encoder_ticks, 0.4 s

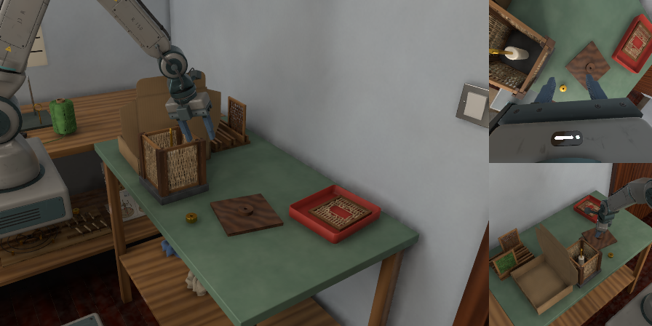R joints 5 21 -7 121 8 20 -61, 539 -89 227, 31 -5 -95, 63 -73 25, 60. Torso joints 599. Base. Camera 24 -1081 720, 50 74 -46, 84 -55 3
2104,2288,1970,3421,2144,2279,1359,60,599,0,0,2048

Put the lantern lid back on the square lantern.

2127,2387,1932,3344,2240,2262,1427,70,599,0,0,2048
